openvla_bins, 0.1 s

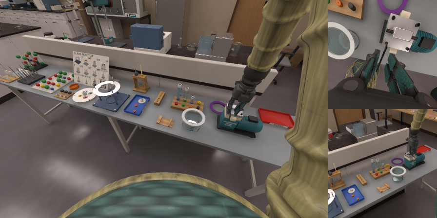R 382 3 654, 1 70 72, 93 26 -26, 24. Base. Head 0 46. Camera 694, 0 -70 -72

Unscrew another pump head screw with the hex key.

128 129 129 128 131 131 55 128 128 128 128 128
